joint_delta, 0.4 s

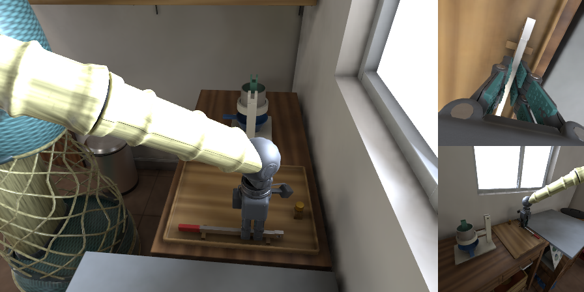R joints 118 34 31 88 121 53 30, 830 -319 32, -1 0 -100, 1 -100 0, 10. Torso joints 575. Base. Camera 812 -774 655, -10 78 -62, 99 11 -2

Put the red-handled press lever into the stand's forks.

R523503501507509517518491 B500500500
